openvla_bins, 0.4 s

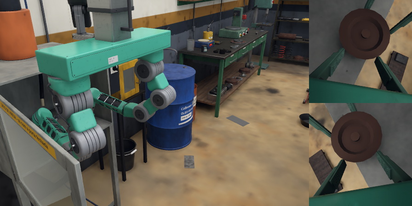R -469 177 1633, -36 93 11, -63 -32 71, 87. L -544 222 1541, 19 61 77, 93 14 -34, 88. Base. Camera 914, -1 -90 -43

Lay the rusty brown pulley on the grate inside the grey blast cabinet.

67 117 159 128 128 128 210 67 117 159 128 128 128 211 128 128 128
